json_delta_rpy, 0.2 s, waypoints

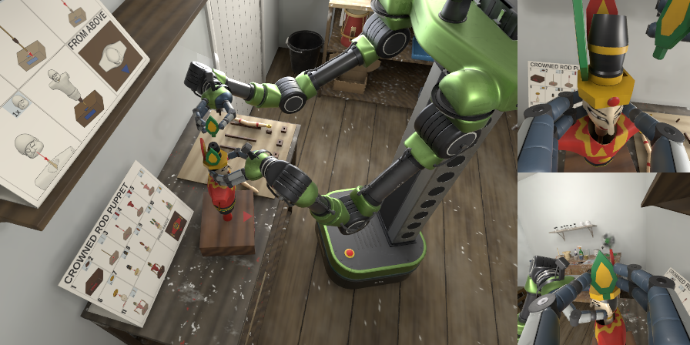R 687 100 1197, 17 99 4, 99 -17 -4, 30, tips 0 -25 145, 12 21 146, -12 23 147. L 683 172 1099, 89 -32 -32, -35 -94 -3, 42, tips 0 31 145, 12 -31 147, -12 -27 146. Base. Camera 633 793 1877, -6 -60 -80, -99 14 -4

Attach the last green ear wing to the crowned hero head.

{"right": {"position": {"x": 0.5, "y": 11.8, "z": -2.3}, "rotation": {"roll": 0.6, "pitch": -0.3, "yaw": 0.5}, "grip": 0.12, "thumb": {"thumb_x": 0.0, "thumb_y": 12.8, "thumb_z": -4.1}, "index": {"index_x": 0.0, "index_y": -8.4, "index_z": -2.6}, "middle": {"middle_x": 0.0, "middle_y": -12.6, "middle_z": -3.8}}, "left": {"position": {"x": 0.0, "y": 0.1, "z": 0.1}, "grip": 0.22, "thumb": {"thumb_x": 0.0, "thumb_y": -9.9, "thumb_z": -2.4}, "index": {"index_x": 0.0, "index_y": 9.8, "index_z": -1.9}, "middle": {"middle_x": 0.0, "middle_y": 7.4, "middle_z": -1.6}}, "base": {"forward": 0.0, "left": 0.1, "turn_left": 0.0}}
